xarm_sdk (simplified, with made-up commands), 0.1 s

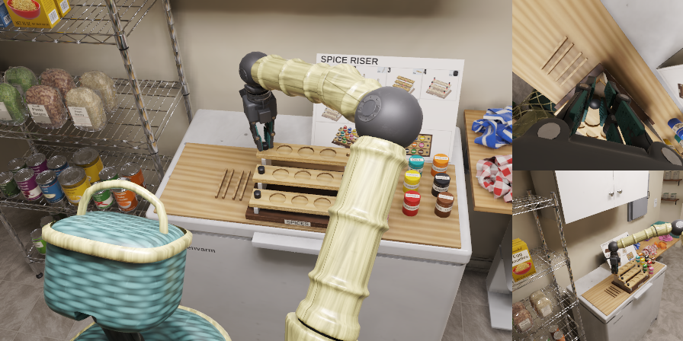R 818 -95 155, -1 0 -100, 40 -92 0, 18. Camera -277 -271 1077, 72 14 -68, 11 -99 -8
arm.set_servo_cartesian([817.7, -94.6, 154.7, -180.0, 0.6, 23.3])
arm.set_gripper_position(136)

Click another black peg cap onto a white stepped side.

arm.set_servo_cartesian([817.9, -94.9, 137.9, -179.8, 0.7, 23.3])
arm.set_gripper_position(58)
